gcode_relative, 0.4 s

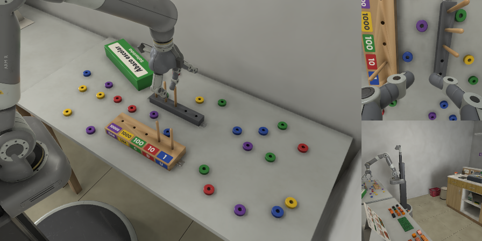R 559 -50 191, 4 1 -100, 97 25 4, 24, tips 0 -25 176, 30 122 159, 0 22 178, -30 122 159. Base. Camera 93 -692 880, 43 53 -73, 77 -64 -2

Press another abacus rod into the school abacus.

G91 G1 X56.4 Y39.9 Z-18.4 A0.4 B-1.4 C-0.1 S23.7
